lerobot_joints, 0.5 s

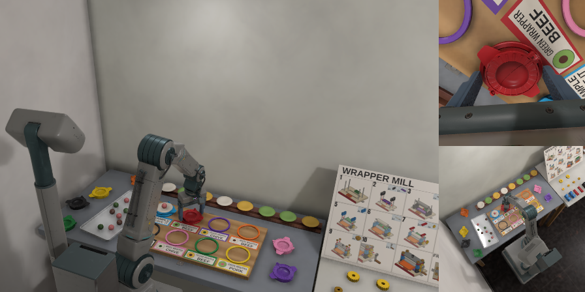R joints 12 17 9 119 4 41 -58, 492 -17 39, 7 8 -99, -77 63 0, 88. Torso joints 481. Base. Camera -743 -559 1071, 84 29 -46, 34 -94 3
{"j1.pos": 12.5, "j2.pos": 17.0, "j3.pos": 8.8, "j4.pos": 118.7, "j5.pos": 3.7, "j6.pos": 41.1, "j7.pos": -57.6, "grip.pos": 80, "t1.pos": 480.9, "forward.pos": 0.0, "left.pos": 0.0, "turn_left.pos": 0.0}

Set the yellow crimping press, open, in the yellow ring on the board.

{"j1.pos": 9.0, "j2.pos": 13.8, "j3.pos": 9.0, "j4.pos": 115.7, "j5.pos": 2.6, "j6.pos": 47.2, "j7.pos": -50.8, "grip.pos": 80, "t1.pos": 480.9, "forward.pos": 0.0, "left.pos": 0.0, "turn_left.pos": 0.0}
